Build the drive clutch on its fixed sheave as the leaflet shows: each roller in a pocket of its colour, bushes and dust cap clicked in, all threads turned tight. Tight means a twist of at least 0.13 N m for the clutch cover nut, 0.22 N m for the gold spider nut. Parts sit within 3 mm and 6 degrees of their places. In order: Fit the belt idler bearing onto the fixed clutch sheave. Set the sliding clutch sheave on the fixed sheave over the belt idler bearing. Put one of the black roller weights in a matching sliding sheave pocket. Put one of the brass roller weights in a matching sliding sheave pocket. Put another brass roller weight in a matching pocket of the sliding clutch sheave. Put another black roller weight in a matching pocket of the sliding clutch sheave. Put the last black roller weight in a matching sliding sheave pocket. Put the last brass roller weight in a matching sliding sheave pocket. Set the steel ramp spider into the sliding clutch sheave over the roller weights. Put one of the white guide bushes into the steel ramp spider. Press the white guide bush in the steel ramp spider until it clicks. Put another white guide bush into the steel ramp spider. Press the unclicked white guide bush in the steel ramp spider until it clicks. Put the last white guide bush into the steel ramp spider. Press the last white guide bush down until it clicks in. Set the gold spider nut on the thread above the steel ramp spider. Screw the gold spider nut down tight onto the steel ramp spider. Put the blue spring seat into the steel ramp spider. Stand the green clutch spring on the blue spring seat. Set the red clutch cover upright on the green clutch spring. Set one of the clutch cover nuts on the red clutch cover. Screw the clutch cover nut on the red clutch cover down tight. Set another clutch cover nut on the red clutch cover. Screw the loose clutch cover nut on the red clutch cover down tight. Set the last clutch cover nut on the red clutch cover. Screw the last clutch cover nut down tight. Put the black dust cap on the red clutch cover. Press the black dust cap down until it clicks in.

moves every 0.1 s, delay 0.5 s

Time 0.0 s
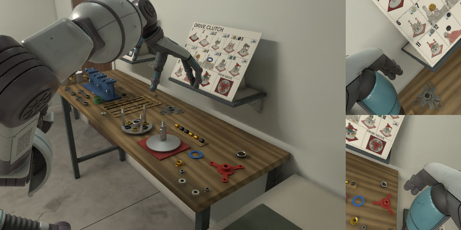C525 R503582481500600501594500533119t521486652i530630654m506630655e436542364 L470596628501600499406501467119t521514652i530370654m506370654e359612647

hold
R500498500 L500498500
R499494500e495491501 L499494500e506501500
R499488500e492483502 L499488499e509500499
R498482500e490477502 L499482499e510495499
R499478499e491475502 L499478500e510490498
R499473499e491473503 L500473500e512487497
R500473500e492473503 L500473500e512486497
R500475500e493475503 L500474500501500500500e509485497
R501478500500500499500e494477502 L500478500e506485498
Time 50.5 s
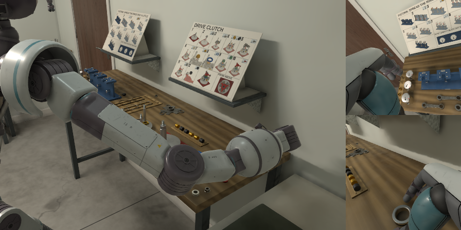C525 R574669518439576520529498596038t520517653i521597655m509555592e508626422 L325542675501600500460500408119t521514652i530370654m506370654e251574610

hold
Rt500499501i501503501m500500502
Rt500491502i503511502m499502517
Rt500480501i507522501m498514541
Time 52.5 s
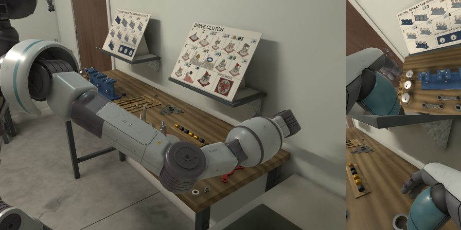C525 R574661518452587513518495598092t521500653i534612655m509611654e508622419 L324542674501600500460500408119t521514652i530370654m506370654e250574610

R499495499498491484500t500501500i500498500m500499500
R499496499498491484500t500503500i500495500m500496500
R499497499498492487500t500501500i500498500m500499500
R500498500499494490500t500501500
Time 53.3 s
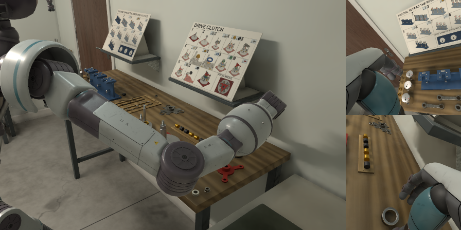C525 R575659516494600502491498600058t521518653i534596655m509596654e506619412 L324542674501600500460500408119t521514652i530370654m506370654e251574610

hold
R499502500
R495510504
R492520507
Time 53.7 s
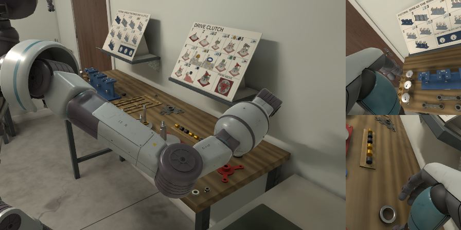C525 R576658516500600501488499599056t521520653i534596655m509596654e506619411 L324542674501600500460500408119t521514652i530370654m506370654e251574610

R491528508
R493530507
R496526504
R499519501
R499510500
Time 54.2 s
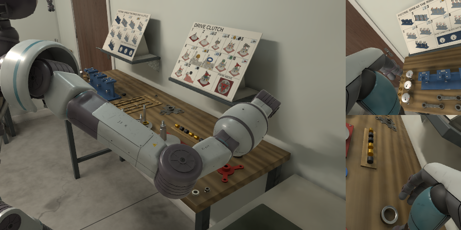C525 R574662518500600501488499599057t521520653i534596655m509597654e505621411 L324542674501600500460500408119t521514652i530370654m506370654e251574610

R500503500
Re501498500
R500503500500500501500
hold
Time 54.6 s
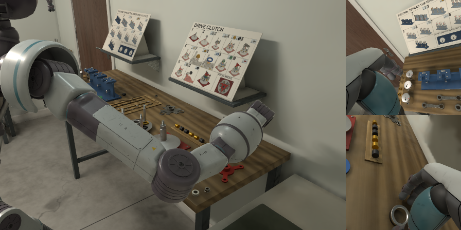C525 R572673520500600501488499599057t521520653i534596655m509597654e503625412 L324542675501600500460500408119t521514652i530370654m506370654e251574610

Rt500502500i500498500m500498500
R500502499t500505500i500495500m500495500
R500501499
Ri500495500m500495500
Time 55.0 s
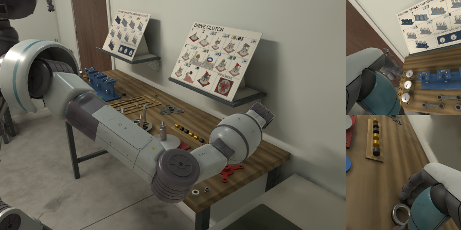C525 R572673520500600501488499599057t521519653i534596655m509597654e504624412 L324542674501600500460501408119t521514652i530370654m506370654e250574610

Rt500504500i500495500m500495500
Rt500504500i500495500m500495500
Rt500505500i500495500m500495500
Ri500495500m500495500
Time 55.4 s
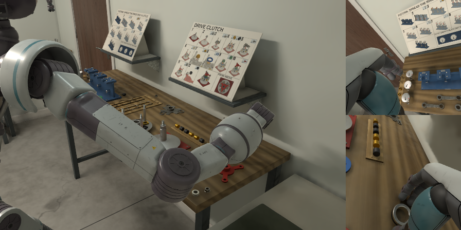C525 R572673519499600501488499599051t521521653i534593655m509593654e504624412 L324542674501600500460500408119t521514652i530370654m506370654e250574610

Rt501505500i500495500m500495500
Rt501506500i500495500m500495500
Rt501502500i500499500m501500500
Rt501509499i500498499m500498499
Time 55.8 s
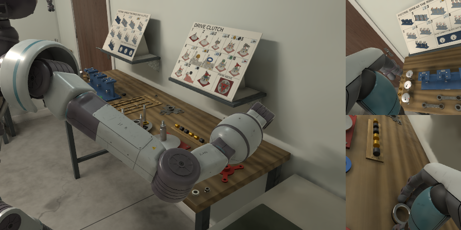C525 R572673519499600500488500599043t521523653i534587655m509587654e504624412 L324542674501600500460500408119t521514652i530370654m506370654e250574610

Rt501515497i499495498m500495498
Rt502520496i499492498m499492497
hold
Rt501519496i499490498m500491497
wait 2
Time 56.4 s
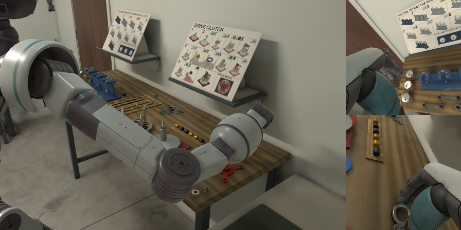C525 R572673519499600500488500599038t521525654i534583655m509583654e504624412 L324542674501600500460500408119t521514652i530370654m506370654e250574610

R499489501
R496478500501500499500
R483470495
R467472488
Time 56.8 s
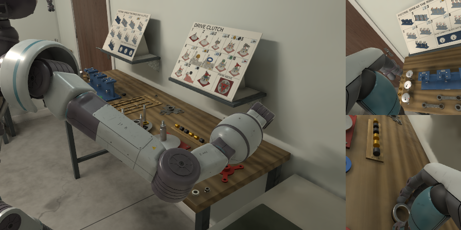C525 R572673519499600500488500599036t521527653i534583654m509583654e504624412 L324542674501600500460500408119t521514652i530370654m506370654e250574610

R456473484
R453473486500499500500
R453471496500496501500
R455469507500494501500
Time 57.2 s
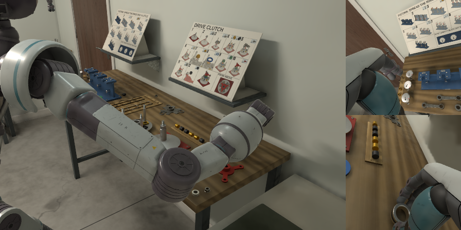C525 R570666519500600501488499599036t521527653i534583655m509583654e503623410 L325542675501600500460500408119t521514652i530370654m506370654e250574610

R455469514499491501500
R454472518499490501500e507490501
R453474520500489501500e510488504
R452477520500489501500
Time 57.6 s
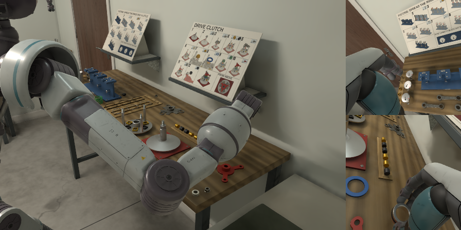C525 R551655514501600502486498599036t521527653i534583655m509583654e494628401 L324542674501600500460501408119t521514652i530370654m506370654e250574610

R451479522500488501500
R451482524500487501500
R451487526500486501500
R451493527500486502500e519480513
